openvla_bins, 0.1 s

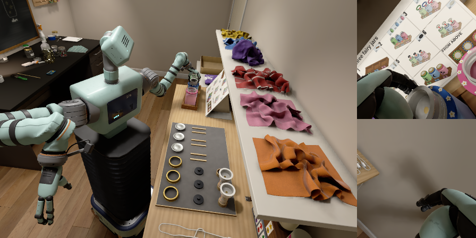R -322 226 541, -7 79 61, -9 60 -79, 81, tips 13 -10 103, 18 89 104, 3 90 105. L 118 -295 1547, -2 78 63, -100 -2 -1, 53, tips 13 -9 104, 20 -75 106, 5 -73 106. Base. Camera 852, 7 -79 -61

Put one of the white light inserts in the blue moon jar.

128 128 128 128 128 128 255 128 128 128 128 128 128 128 128 128 128 128 129 128 128 128 175 128 130 128 128 127 128 128 126 128 128 128 128
